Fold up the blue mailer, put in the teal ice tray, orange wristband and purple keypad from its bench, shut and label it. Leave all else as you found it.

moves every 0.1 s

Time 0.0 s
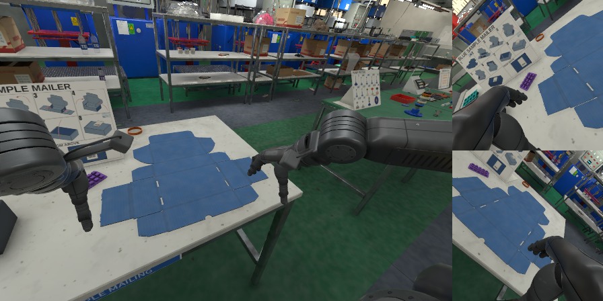C534 R535585338500600500442500582096t515488623i521606624m504606625r487607622l472604602e618522282 L436582314500600500558500418096t515512623i521394624m504394625r487393622l472396602e393550241 E465527

R500499499 L500499499
E509501
E533502
E567504
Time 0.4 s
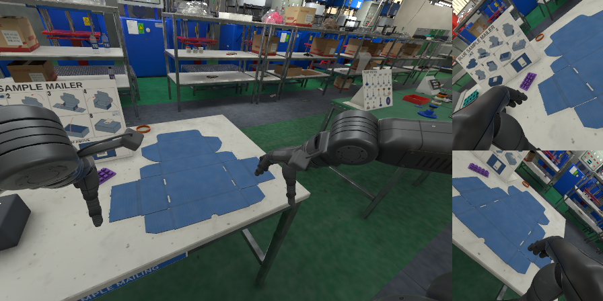C535 R539585337500600500446500584096t515488623i521606624m504606625r487607622l472604602e620522278 L440582316500600500555500416096t515512623i521394624m504394625r487393622l472396602e393550245 E467527

E600505
E625507
E636507
E632508
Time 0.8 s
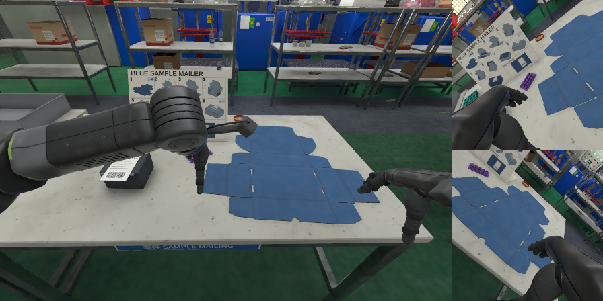C538 R590584302500600500496500600096t515488623i521606624m504606625r487607622l472604602e629521210 L494581335500600500504500400096t515512623i521394624m504394625r487393622l472396602e418548298 E498529

E613506
E581505
hold
hold
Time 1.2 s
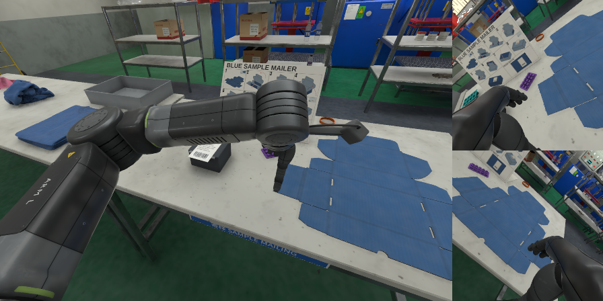C539 R610583269500600500529500596096t515488623i521606624m504606625r487607622l472604602e616521169 L530581331500600500471500404096t515512623i521394624m504394625r487393622l472396602e446548321 E517530

hold
hold
hold
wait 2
B500498499
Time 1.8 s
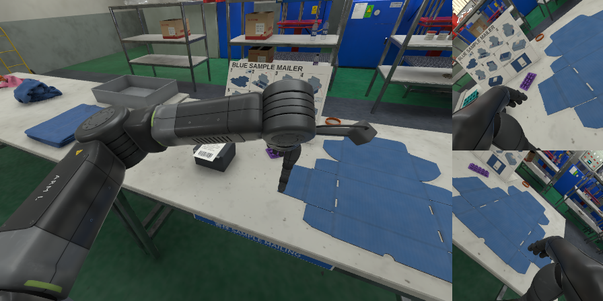C539 R610583267500600500531500595096t515488623i521606624m504606625r487607622l472604602e615521168 L531581331500600500470500405096t515512623i521394624m504394625r487393622l472396602e447548322 E518530

B499490498
B498478495
B497466492
B497456489
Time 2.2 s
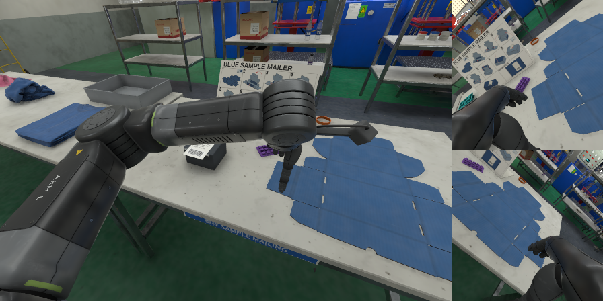C539 R611583267500600500531500595096t515488623i521606624m504606625r487607622l472604602e615521168 L532581331500600500470500405096t515512623i521394624m504394625r487393622l472396602e446548322 E518530

R503500498 B496449488
B496444487
B495443486
B495444486
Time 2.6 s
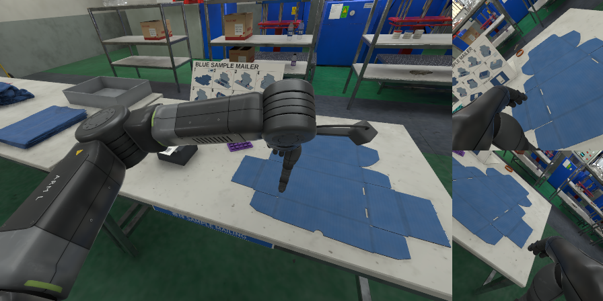C539 R610584267500600500531500595096t515488623i521606624m504606625r487607622l472604602e612521169 L531581331500600500470500405096t515512623i521394624m504394625r487393622l472396602e443548323 E518530

B496447487
B497455489
B497463491
B498474494
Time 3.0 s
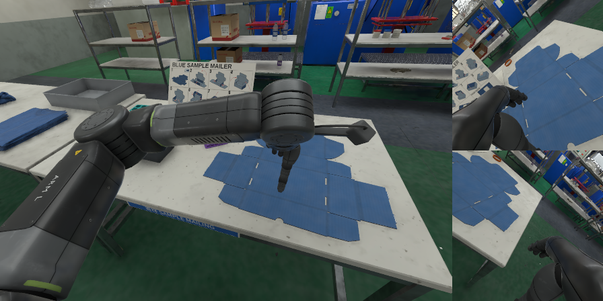C538 R610584268499600500531500595096t515488623i521606624m504606625r487607622l472604602e613521169 L530581331500600500470500405096t515512623i521394624m504394625r487393622l472396602e444548323 E518530

B499486497
hold
hold
hold
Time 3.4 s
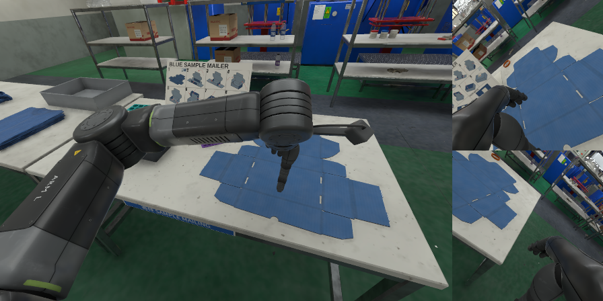C539 R610583268500600500531500595096t515488623i521606624m504606625r487607622l472604602e616521168 L531581331500600500470500405096t515512623i521394624m504394625r487393622l472396602e447548322 E518530

L501499499
hold
hold
hold
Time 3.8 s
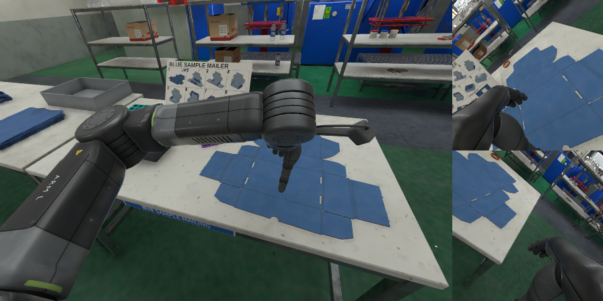C539 R610584268500600500531500595096t515488623i521606624m504606625r487607622l472604602e615521168 L531581331500600500470500405096t515512623i521394624m504394625r487393622l472396602e447548322 E518530

hold
hold
hold
R499498499 L499498499
R499494499e501498499 L499494499e502503499
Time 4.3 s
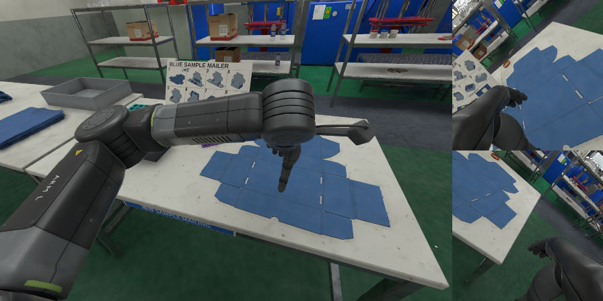C539 R610583267500600500531500595096t515488623i521606624m504606625r487607622l472604602e615521167 L531580331500600500470500405096t515512623i521394624m504394625r487393622l472396602e447548322 E518530

R499487499e503495498 L499486499e504503497
R498479499501500500500e505490497 L499479498501500499500e505499495
R498474498e505487497 L498474498e505494493
R499471499e506486498 L498471499e505491492
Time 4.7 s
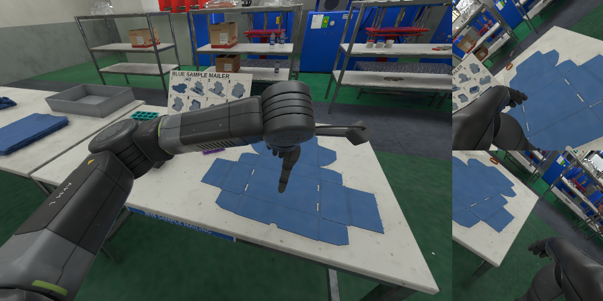C537 R611583271500600501531499595096t515488623i521606624m504606625r487607622l472604602e618524170 L532580335500600501469501405096t515512623i521394624m504394625r487393622l472396602e450555324 E518530

R499475500e506486500 L499475500e504489493
R499479500e506487501 L499480500e504488493
R499480500e506487500 L499481501e503488493
R499478500e506486501 L499478500500500500500e503486493
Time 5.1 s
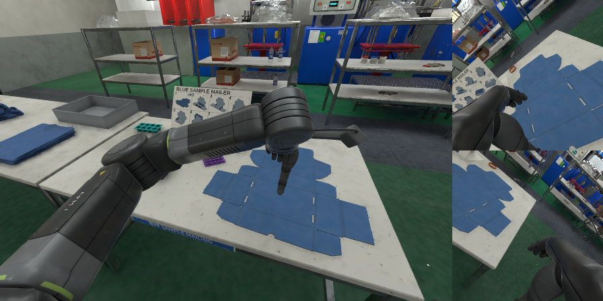C534 R613584276499600501531500595096t515488623i521606624m504606625r487607622l472604602e622529175 L534581340500600501469501405096t515512623i521394624m504394625r487393622l472396602e453561327 E518530

R499477500e505486501 L499478500e504486493
R499477500e505486501 L499479500e504487494
R499479501e505487502 L499480500e504489494
R499480501e505487502 L499480500e505490494
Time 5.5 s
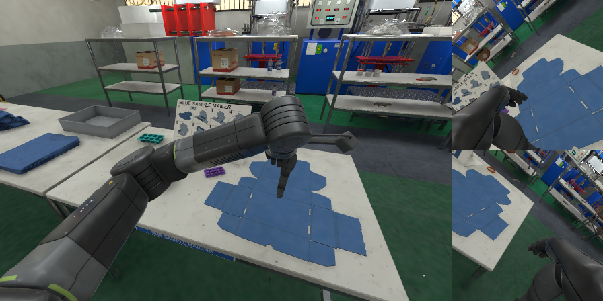C533 R615585280499600501531500595096t515488623i521606624m504606625r487607622l472604602e625533180 L536582344500600501469501405096t515512623i521394624m504394625r487393622l472396602e455564328 E518530

R499482501e505488502 L499483501e505493493
R499486500499500500500e504489502 L499487501499500500500e505497493
Le506504495
hold
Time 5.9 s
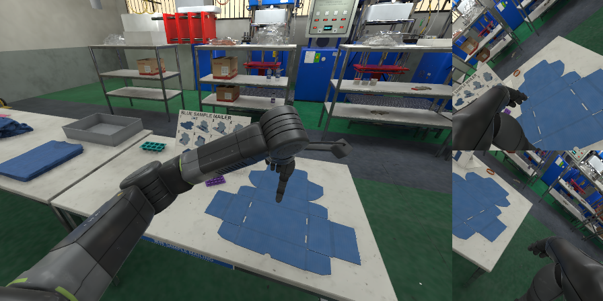C531 R616589283499600500531500595096t515488623i521606624m504606625r487607622l472604602e628539184 L537586347500600500469500405096t515512623i521394624m504394625r487393622l472396602e458573328 E518530

hold
L499498500
R499498500
E498501
E484514
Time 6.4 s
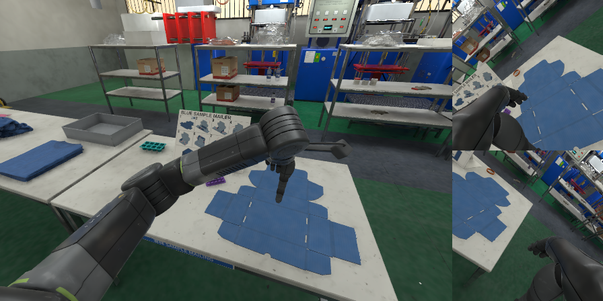C531 R616588283499600500531500595096t515488623i521606624m504606625r487607622l472604602e628538184 L536586347500600500469500405096t515512623i521394624m504394625r487393622l472396602e458573328 E518530

E459536
E436557
E430562
E447547
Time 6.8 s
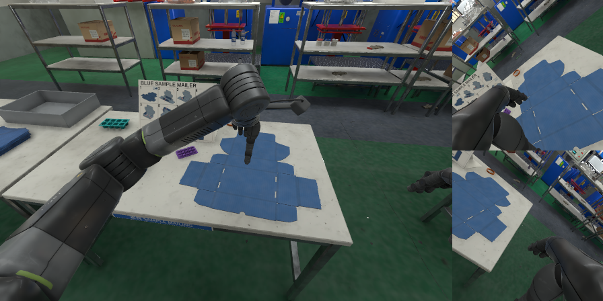C542 R602584307499600500511500599096t515488623i521606624m504606625r487607622l472604602e634534212 L511582353500600500490500401096t515512623i521394624m504394625r487393622l472396602e438569319 E506541

hold
hold
hold
hold
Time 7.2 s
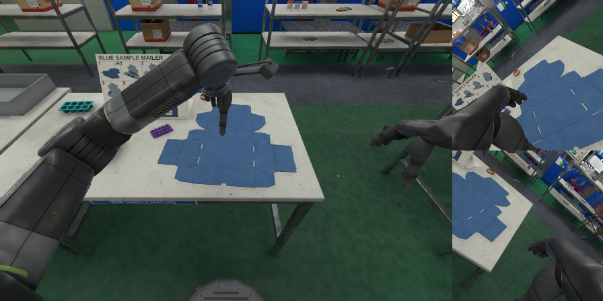C547 R593583318499600500500500600096t515488623i521606624m504606625r487607622l472604602e635533227 L498580355500600500500500400096t515512623i521394624m504394625r487393622l472396602e429568313 E500546

hold
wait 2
Lt511493502i500495498m500498500
Lt543468499i502485493m500490498r499495498l499499499
Lt559437483i504470481m500476494r498486495l496494496
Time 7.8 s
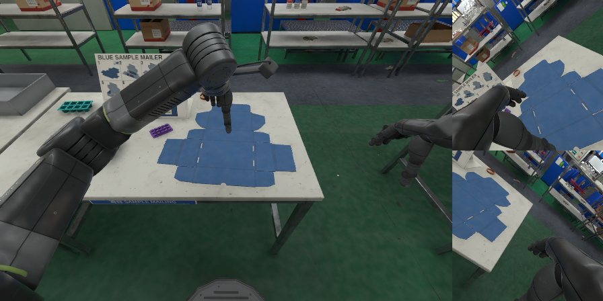C547 R593583318499600500500500600096t515488623i521606624m504606625r487607622l472604602e635533227 L498580355500600500500500400096t532503625i521388622m504390625r487392621l472396602e429568313 E500546

Lt544416463i505472479m500462483r497472485l492487490
Lt499415453i504477479m500466480r496471481l491485487
Lt482446468i502490489m500484488l492488488
Lt481475485m501492492r498490491
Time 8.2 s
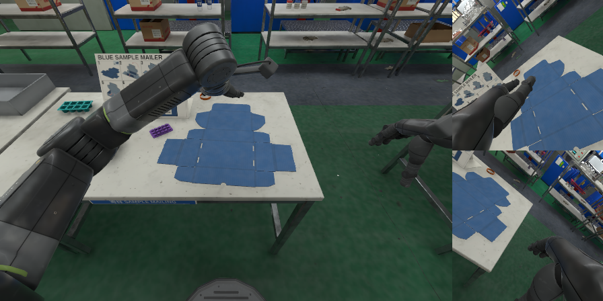C547 R593583318499600500500500600096t515488623i521606624m504606625r487607622l472604602e635533227 L498580355500600500500500400032t563402578i526359600m504351606r483359601l462382592e429567313 E500546

Lt491492495i500500499r499495495
Lt494496498i500500499l499496496
Rt511507502i500505498m500502500 Li500500499m500499499
Rt543533499i502515493m500510498r499506498l499501499 Li501496495
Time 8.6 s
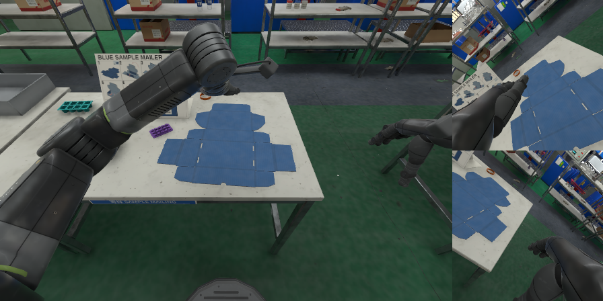C547 R593583318499600500500500600096t518489624i521607624m504607625r487607622l472604602e635533227 L498580355500600500500500400027t556397575i526362603m505347602r482355598l461380588e429567313 E500546

Rt559563483i504530481m500524494r498514495l496506496 Ll499498497
Rt544584463i505529479m500538483r497527485l492513490 Ll499498497
Rt500585453i504523479m500534480r496529480l491515487 Li500496495
Rt482554468i502510489m501516488l492512488
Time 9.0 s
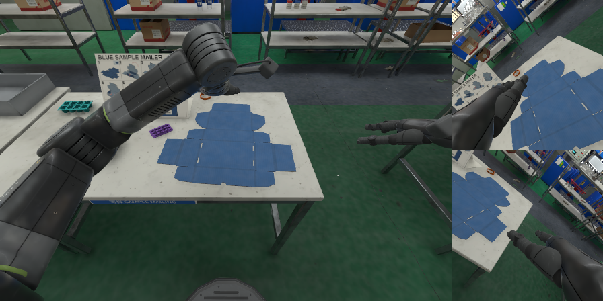C547 R593583318499600500500500600040t574589581i526642600m504649607r484638604l464616593e635533227 L498580355500600500500500400028t555396575i526360601m505347602r482355598l460379588e429567313 E500546

Rm501508492
Rt490507498i500500499r499504496
R498499500t494504499i500500499r500503497l499504496 L498500500
R490507505501499500500i500500499 L493510501501502500500e487502497
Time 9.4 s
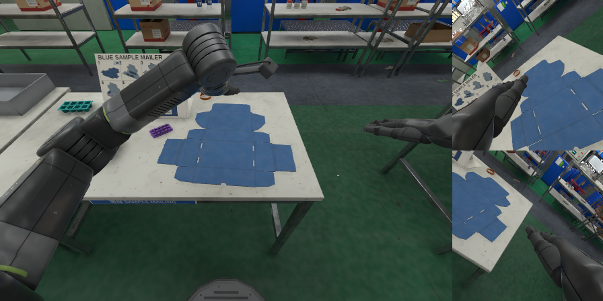C547 R593583319500600500500500600028t557603575i526639602m505653602r482644598l461620589e635533228 L498580355500600500500500400028t555396575i526359601m505347602r482355598l460379588e429568313 E500546

R480518512502497500500t497502499i501504495r500501499 L487525503502505500500e475507493
R474525516502496500500l499502497 L483534505503507499500e471515489
R474525517502497500500t501500499l499502497e501591540 L483534506503507499500e473520487
R476524516503498500500i500503496e492581536 L483533505503507499500e476520486
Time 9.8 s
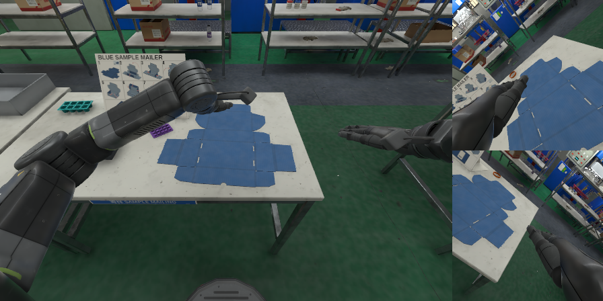C547 R584592324499600502496498600028t556604575i527641600m505653602r482645597l460621588e638559241 L492592357501600503491503400028t555396575i526359601m505347602r482355598l460379588e419573308 E500546

R473524517503497500500t501500500e486559532 L483535504503507499500e477525484
R469530518503495500500t499500500e482550530 L480540504503508499500e476528479
R466531520503495500500 L478543505504508499500
R466533520503495500500t500500501 L477545506504508499500
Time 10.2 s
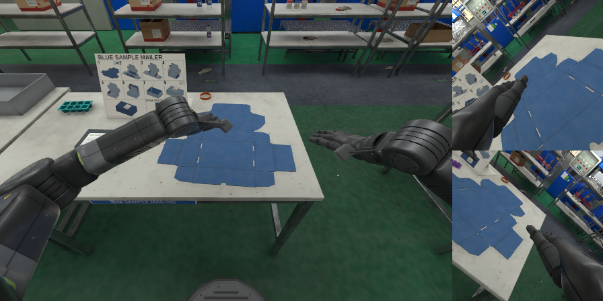C547 R570606334498600506489493599028t557603574i526641601m505653602r482645597l460621588e630582254 L484611360503600509479509403028t555396575i526359601m505347602r482355598l460379588e408583300 E500546

R466533520503495500500t499501500 L477546506504509499500
R467533521504496500500t499501500 L478545506504509499500
R467534521504496500500t501500500 L478545506504509499500
R466534520504495501500t499500500 L478545506504509498500e482510479
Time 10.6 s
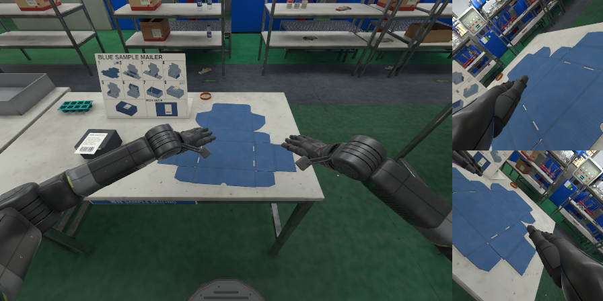C547 R558619342498599510484489598028t556604574i526641601m505653602r482645597l460621588e620596262 L476628362505599513468514406028t555396575i526359601m505347602r482355598l460379588e399591290 E500546

R466534520503495501500 L477546506504509498500
R467533520503496500500t497501500 L478545506504509499500
R468532521504496500500t498501500 L482536505503507499500
R467533521504495501500t498501500 L490519502
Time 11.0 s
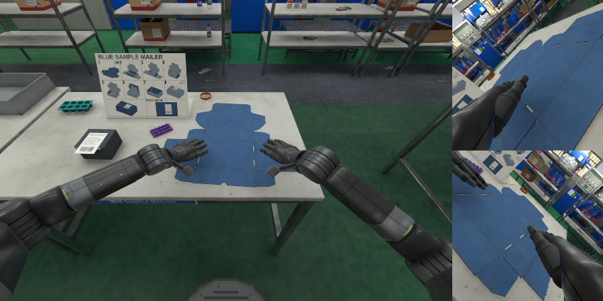C547 R544633351497599514477485596027t554604574i526641601m505653602r482645597l460621588e608607268 L467647365508598517456519412028t555396575i526359601m505347602r482355598l460379588e395594283 E500546

R468534520504495501500t501500500
R468533520504496501500 L501498499501500500500
R474527517503497500500
R487513508t501499500 L501498499
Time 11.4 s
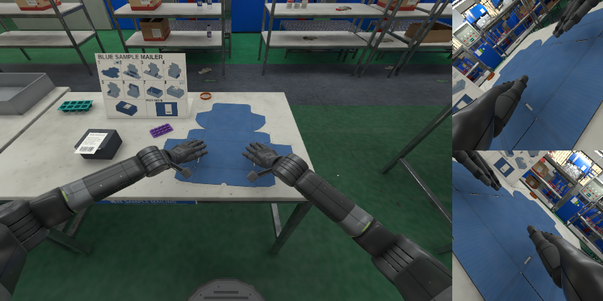C547 R531648360495598518471481594027t555604574i526641601m505653602r482645597l460621588e596614272 L467648365509598517456520412028t555396575i526359601m505347602r482355598l460379588e395595282 E500546

R497503502
Rt500499500
Rt500501500
hold
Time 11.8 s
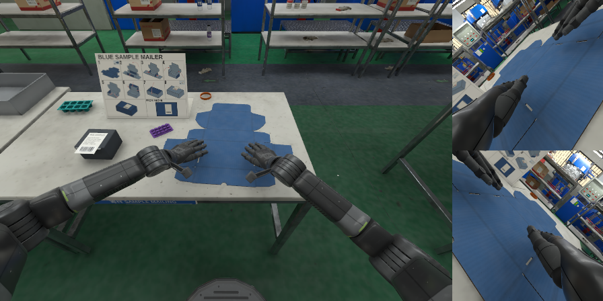C547 R530648360495598519471481594028t556603574i526641601m505653602r482645597l460621588e595614272 L467648365509598518456520412028t555396575i526359601m505347602r482355598l460379588e395595283 E500546

hold
R501498499 L500498499
hold
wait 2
R500498499 L501499499
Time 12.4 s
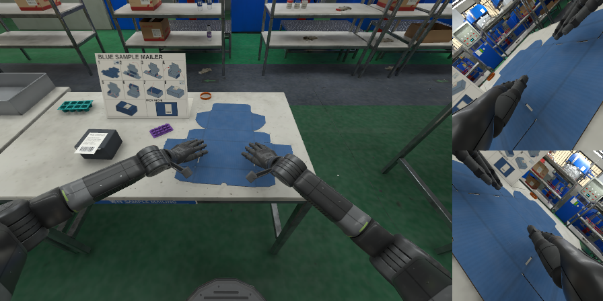C547 R531648360495598519471481594027t556604574i526641601m505653602r482645597l460621588e595614272 L467648365509598518456520412028t555396575i526359601m505347602r482355598l460379588e395594283 E500546

Le505514493
Le510525487
Le514529484
L500498499e516528485
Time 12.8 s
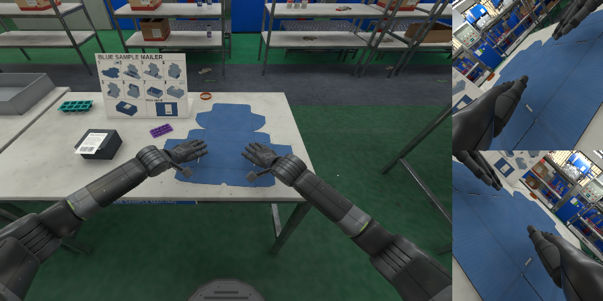C547 R531648360495598519471481594027t556604574i526641601m505653602r482645597l460621588e595614272 L467648365509598517456520412028t555396575i526359601m505347602r482355598l460379588e398603278 E500546

Le519528485
Le521528486
Le524527486
Le528526486
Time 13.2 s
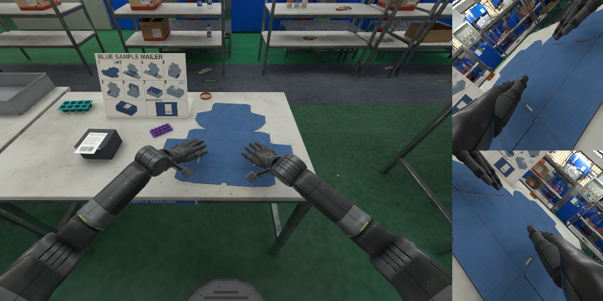C547 R531648360495598519471481594027t556604574i526641601m505653602r482645597l460621588e595614272 L467648365509598517456520412028t555396575i526359601m505347602r482355598l460379588e407614272 E500546

Le531524487
Le533522488
Le536520489
Le539518490
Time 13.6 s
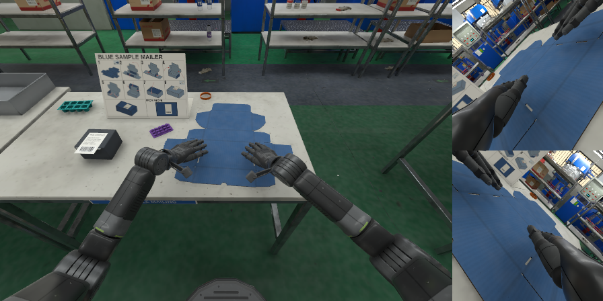C547 R531648360495598519471481594027t556604574i526641601m505653602r482645597l460621588e595614272 L467648365509598517456520412028t555396575i526359601m505347602r482355598l460379588e420624267 E500546

Le541515492
Le530509495
R500499499
hold
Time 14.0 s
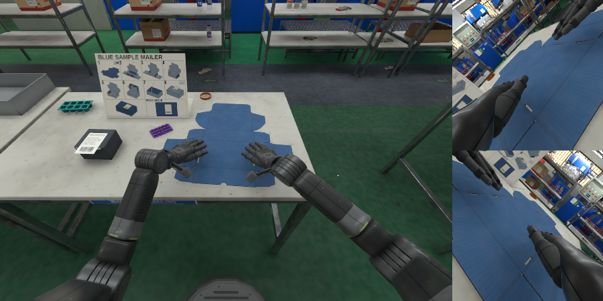C547 R531648360495598519471481594027t556604574i526641601m505653602r482645597l460621588e595614272 L467648365509598517456519412028t555396575i526359601m505347602r482355598l460379588e432628265 E500546

hold
hold
Re498502498
Re489512492
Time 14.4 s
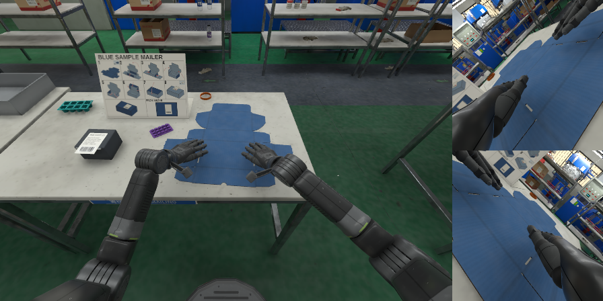C547 R531648360495598519471480594027t556604574i526641601m505653602r482645597l460621588e595615272 L467648365509598518456520412028t555396575i526359601m505347602r482355598l460379588e432628265 E500546

Re478521486
Re472523484
Re469521484
Re467520484
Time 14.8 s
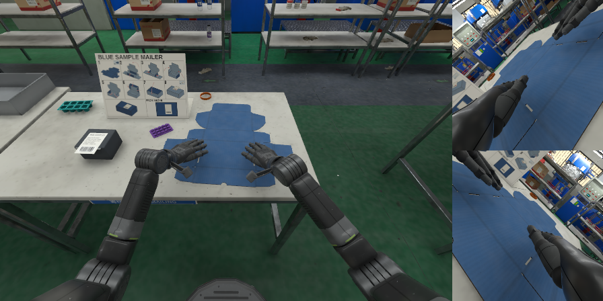C547 R531648360495598519471481594027t556604574i526641601m505653602r482645597l460621588e584623266 L467648365509598518456520412028t555396575i526359601m505347602r482355598l460379588e432628265 E500546

Re464518485
Re462515487
Re465511489
hold
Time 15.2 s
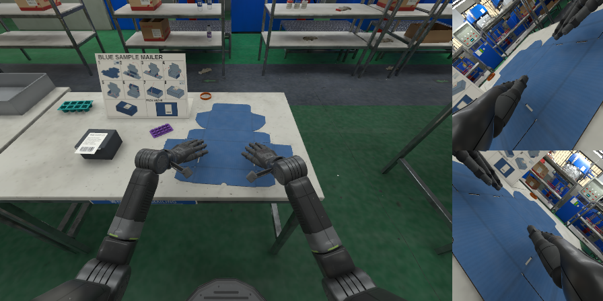C547 R531648360494598519471481594027t556604574i526641601m505653602r482645597l460621588e570630260 L467648365509598518456520412028t555396575i526359601m505347602r482355598l460379588e432628265 E500546

hold
hold
hold
R501514500e509500498 L501515499e492500497
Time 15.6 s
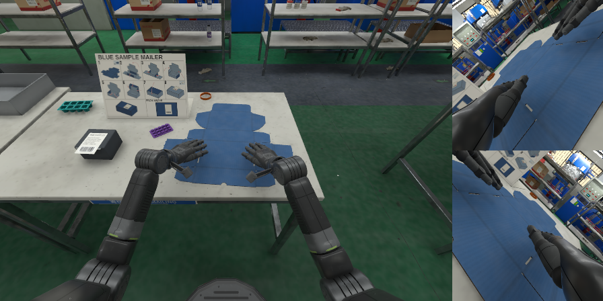C547 R531648360495598519471480594027t556604574i526641601m505653602r482645597l460621588e568630260 L467648365509598518456520412028t555396575i526359601m505347602r482355598l460379588e432628265 E500546

R501529500500499500500e514500495 L501530499e490501494
R502532499e514499495 L501532499e494502494
R501523499e507500496 L501523499e495500496
R501514499e503500497 L500513499e495499498
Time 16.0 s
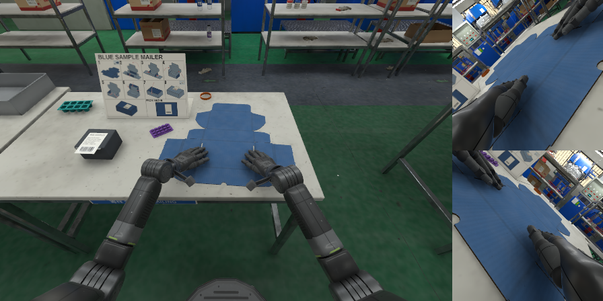C547 R531659361495598519470480593029t556604574i526642599m505654601r482645597l460621588e573630259 L467659366509598518456520413030t555396575i526358599m505345601r482355598l460379588e429628263 E500546

R499506496 L499506496e495500497
R500504485499499500500i501501498m500499501 L500504483498499500500i501499498e492503487
R501503473498498500500i501501498m500499501 L501503468498498500500i501499498r500499499e491507473
R503502465498498499500i501501498m500498502 L502503459498498501500r500501500
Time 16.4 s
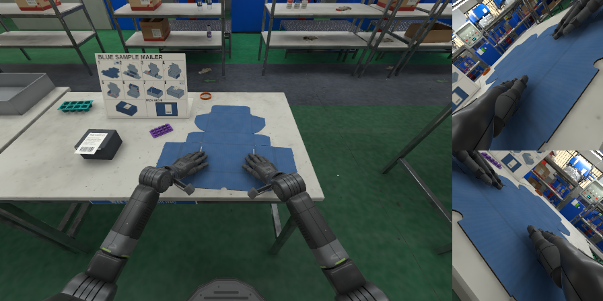C547 R531660353494598520469479593030t556604574i526644597m504656599r482645597l460621588e575631253 L468660357509598519458521412031t555396575i526356597m504344599r482354596l460379588e426629257 E500546

R503502462498498499500i501497503m500497503 L503502456498498501500i501503503m500503503r500499499
R503502462498497499500i501500498m500496504 L502502457498498501500i501500498r500501501
R502502464498497500500i502501497 L502503458498498501500i502500497m500504504
R502503464498497500500i502501496m500497504 L502503459498497501500m500504504
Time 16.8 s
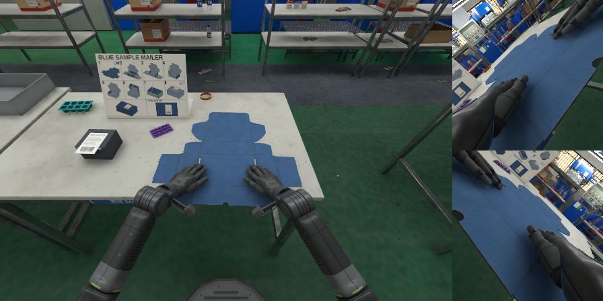C547 R532660339493598520466479592029t556604574i526643597m504654600r482645597l460621588e580632241 L469660341509598520461521410031t555396575i527356596m504345599r482354597l460379588e425632242 E500546

R502502464498497499500 L502502459i501502499m500504504
R503502464498497499500 L501502459498498501500i501498496
R502502464i499500500m500495506 L501502459498498501500i500499500m501504505r501501501
R502501464498498500500i499501501m501495506 L502502459498497501500i499498500
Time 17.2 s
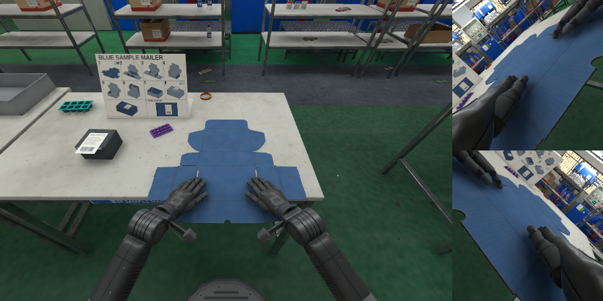C547 R533660324492598520463479590030t556604574i527644595m504655600r482645597l460621587e585630229 L470660324507598520464521409031t555396575i528355594m504345599r482354597l460379588e425632225 E500546

R502501467498497499500m501494507r500499501 L502502461
R502502480i500499502 L501502476498499500500i499502503m501504506
R501502492 L500502491i500502503m501505506
R500502499498500500500m501494506 Li500501502m502506507r500502502
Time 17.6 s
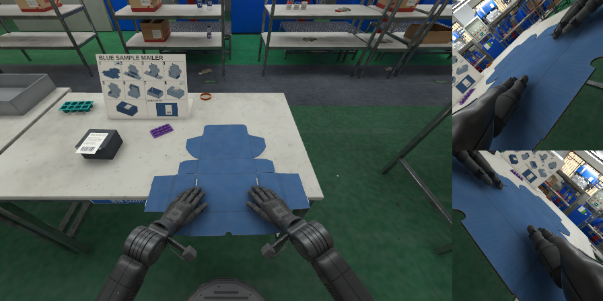C547 R534660318492598520461479590030t556604574i527644596m504655600r482645597l460621587e588628221 L470660316508598520466522409031t555396575i527356596m504345600r483355597l460379588e426631215 E500546

Lm502505505
R500502500m502494507 Lm501506507
R500501500m502494507 L499501500m501506507
R499494502m502493507 L500494502m501507508
R498486504m502493507 L501486504m501506507
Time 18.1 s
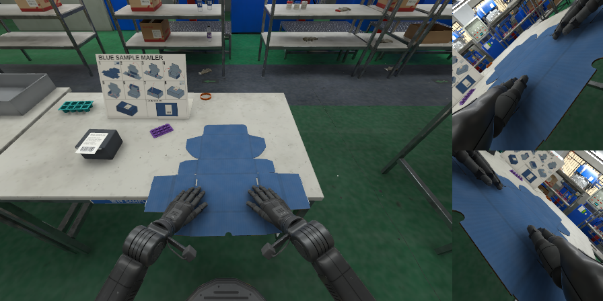C547 R534659318492598519461479590028t556604574i527643597m504653603r482645597l460621587e588628222 L470659316507598520466521409030t555396575i527356597m504347603r483356598l460379588e426631215 E500546

R498480504 L501480504r500499500
R503479504499499499500m500501500 L502480503500500501500m500500499r500499499
R521486510498492499500m499505496l500503496 L510489503504500506500m499496496
R540493518497485499500m499505495 L520499505509500512500m499496495e513504503
